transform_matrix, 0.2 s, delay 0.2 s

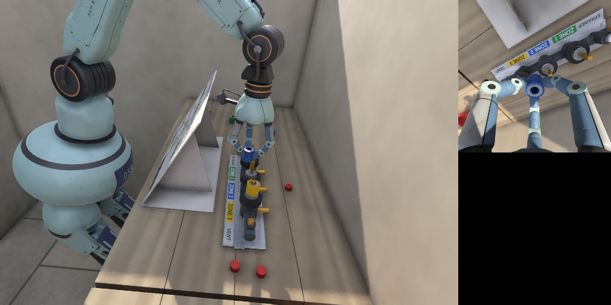R 426 -135 170, 0 0 -100, 85 53 0, 26, tips 0 -21 145, 18 11 145, -18 10 145. Base. Camera 370 -713 521, 1 85 -53, 100 4 8
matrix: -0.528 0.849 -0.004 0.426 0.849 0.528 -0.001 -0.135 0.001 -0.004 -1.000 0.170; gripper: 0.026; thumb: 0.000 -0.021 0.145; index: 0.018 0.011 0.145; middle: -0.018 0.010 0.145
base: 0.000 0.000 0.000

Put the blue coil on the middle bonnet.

matrix: -0.528 0.849 -0.001 0.443 0.849 0.528 0.003 -0.104 0.003 0.001 -1.000 0.153; gripper: 0.011; thumb: 0.000 -0.010 0.140; index: 0.004 0.003 0.137; middle: -0.003 0.003 0.138
